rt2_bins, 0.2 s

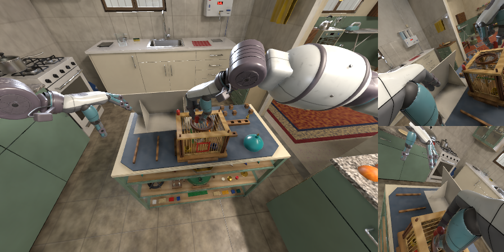R 567 -142 291, 1 0 -100, 80 59 1, 3, tips 22 42 153, 24 75 155, 9 56 79. L 646 181 279, 8 -28 -96, -72 65 -25, 119, tips 21 14 152, 30 -129 154, 5 -130 155. Base. Head -14 46. Camera 209 -19 628, 68 -16 -72, -24 -97 0

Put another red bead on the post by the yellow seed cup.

0 128 162 120 128 128 145 255 128 128 128 128 128 128 128 128 128 128 128 128 128 128 128 0 128 128 128 128 128 128 128 128 128 128 128 128 128 128
